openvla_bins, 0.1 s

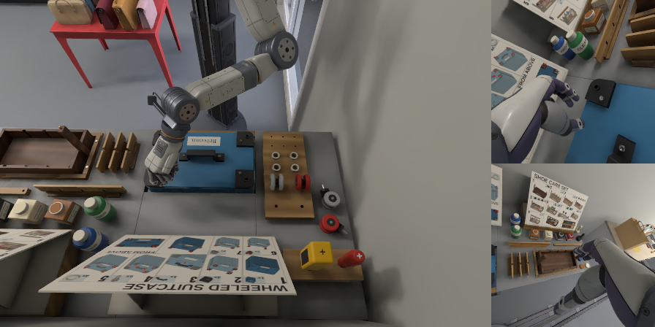R -433 -376 498, -1 49 87, -63 68 -38, 96, tips 15 -12 123, 21 106 124, 4 106 125, -13 107 122, -28 104 102. L -222 29 716, 5 53 84, 65 -66 38, 33, tips 15 -23 126, 24 -74 128, 6 -69 127, -10 -38 72, -21 -38 62. Base. Camera 723, 1 -49 -87

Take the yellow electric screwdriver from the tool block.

128 128 128 128 128 128 255 128 128 128 128 128 128 128 128 128 128 128 128 128 128 128 128 128 128 128 128 128 252 128 132 127 127 124 127 128 122 127 128 108 136 125 106 137 128 128 128
